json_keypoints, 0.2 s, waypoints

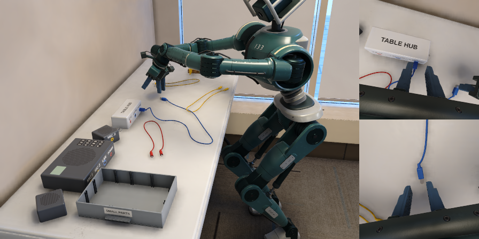R 519 -282 798, -1 -1 -100, 60 80 -1, 30. L 604 -120 897, 54 -22 -82, -37 -93 1, 26. Base. Camera 649 1466 1525, -11 -88 -46, -99 15 -4
{"right": {"points": [520.2, -281.0, 918.2, 504.2, -301.7, 798.5, 534.2, -261.8, 798.0]}, "left": {"points": [539.6, -93.7, 994.4, 595.4, -141.6, 896.9, 612.3, -99.0, 896.4]}, "base": [0.0, 0.0, 0.000]}

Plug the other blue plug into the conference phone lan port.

{"right": {"points": [524.0, -280.7, 905.2, 508.7, -299.4, 785.5, 537.1, -263.4, 785.0]}, "left": {"points": [539.6, -93.7, 994.4, 595.4, -141.6, 896.9, 612.3, -98.9, 896.4]}}
